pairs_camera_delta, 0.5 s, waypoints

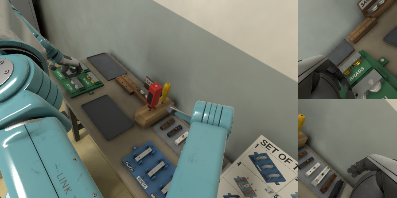R 150 124 542, -17 69 71, 73 -39 56, 96, tips 15 -12 123, 21 106 124, 4 106 125. L -387 -114 937, -17 69 71, -73 40 -56, 1, tips 18 -34 107, 19 -56 108, 6 -43 71. Base. Camera 706, 17 -69 -71

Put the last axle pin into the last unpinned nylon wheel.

R: position x=+0 y=+0 z=+0 | L: position x=-1 y=+5 z=+10 rotation rx=+0.0 ry=-0.2 rz=+0.0 grip=-1 thumb thumb_x=+0 thumb_y=-2 thumb_z=-1 index index_x=+0 index_y=+2 index_z=-1 middle middle_x=+0 middle_y=+0 middle_z=+0
